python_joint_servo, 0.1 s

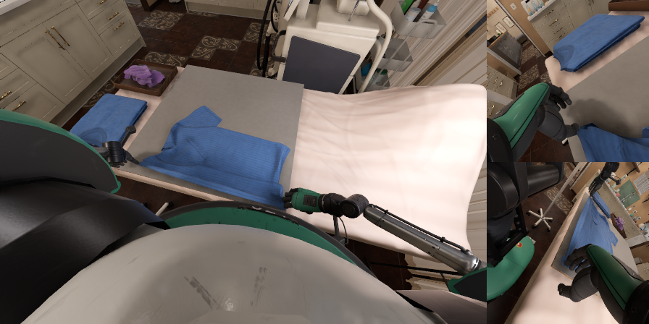R joints 16 62 -68 112 70 -30 -56, 246 -140 826, 10 0 -100, 4 100 1, 39, tips 15 21 124, 21 76 125, 4 73 125, -13 73 122, -28 75 109. L joints 18 84 -75 92 21 -49 146, 264 592 825, 14 0 -99, -8 -100 -1, 41, tips 15 -17 124, 21 -73 125, 4 -73 125, -13 -74 121, -28 -76 109. Torso joints 422. Base. Head 15 62. Camera 64 17 1462, 45 12 -89, 26 -97 0
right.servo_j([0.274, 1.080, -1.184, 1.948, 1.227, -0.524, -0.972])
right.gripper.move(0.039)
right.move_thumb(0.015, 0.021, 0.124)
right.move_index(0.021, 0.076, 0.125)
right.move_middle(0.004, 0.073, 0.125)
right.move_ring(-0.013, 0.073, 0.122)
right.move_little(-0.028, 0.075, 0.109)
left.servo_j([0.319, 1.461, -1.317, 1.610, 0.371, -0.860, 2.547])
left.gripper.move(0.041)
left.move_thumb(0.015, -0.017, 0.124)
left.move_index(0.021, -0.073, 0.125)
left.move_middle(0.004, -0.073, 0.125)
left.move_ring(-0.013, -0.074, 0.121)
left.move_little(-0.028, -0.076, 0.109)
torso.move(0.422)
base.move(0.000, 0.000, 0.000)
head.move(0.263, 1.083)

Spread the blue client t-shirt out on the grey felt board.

right.servo_j([0.287, 1.114, -1.170, 1.990, 1.237, -0.548, -0.955])
right.gripper.move(0.025)
right.move_thumb(0.015, 0.020, 0.124)
right.move_index(0.021, 0.067, 0.124)
right.move_middle(0.004, 0.074, 0.125)
right.move_ring(-0.013, 0.075, 0.122)
right.move_little(-0.028, 0.077, 0.109)
left.servo_j([0.327, 1.504, -1.306, 1.647, 0.396, -0.868, 2.526])
left.gripper.move(0.027)
left.move_thumb(0.015, -0.027, 0.124)
left.move_middle(0.004, -0.074, 0.125)
left.move_ring(-0.013, -0.075, 0.121)
left.move_little(-0.028, -0.077, 0.109)
head.move(0.262, 1.082)
